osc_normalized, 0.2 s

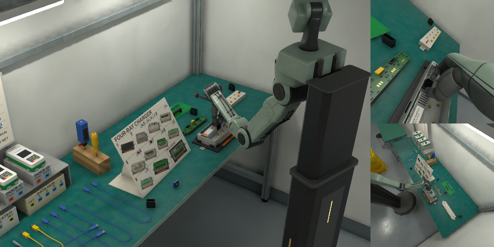R 685 -171 50, -2 9 -100, 31 -95 -9, 16, tips 20 34 148, 20 83 150, 8 54 75, -14 51 68. Base. Camera -993 1283 1428, 68 -50 -53, -59 -81 0

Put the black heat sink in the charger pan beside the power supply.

[-0.002, -0.004, 0.111, 0.000, 0.000, 0.000, 0.62, 0.000, 0.000, 0.000, 0.000, 0.000, 0.000, 0.000, 0.000, 0.000, 0.000, 0.000, 0.000, 0.000, 0.000, 0.000]
